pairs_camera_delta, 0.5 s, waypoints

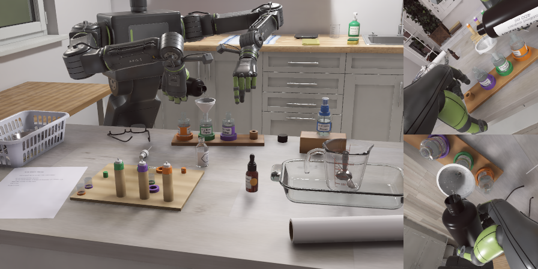R -54 -158 1520, 15 -10 98, -13 98 12, 48, tips 16 16 124, 22 79 125, 4 80 126, -13 76 122, -28 72 109. L 125 -115 1553, -2 99 12, 25 -12 96, 54, tips 15 0 125, 15 -94 126, 6 -43 74, -10 -40 66, -21 -39 60. Base. Camera 512, -3 -95 -32

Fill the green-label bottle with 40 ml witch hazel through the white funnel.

R: position x=+0 y=+7 z=+3 rotation rx=-5.1 ry=+1.7 rz=-4.7 grip=-14 thumb thumb_x=+5 thumb_y=+52 thumb_z=-21 index index_x=-2 index_y=-30 index_z=-8 middle middle_x=+0 middle_y=-19 middle_z=-5 ring ring_x=+1 ring_y=-7 ring_z=-1 little little_x=+0 little_y=+0 little_z=+0 | L: position x=+0 y=+0 z=+0 grip=-1 thumb thumb_x=+0 thumb_y=+0 thumb_z=+0 index index_x=+0 index_y=+0 index_z=+0 middle middle_x=+0 middle_y=+0 middle_z=+0 ring ring_x=+0 ring_y=+0 ring_z=+0 little little_x=+0 little_y=+0 little_z=+0 | base forward=+0 left=+0 turn_left=+0.0
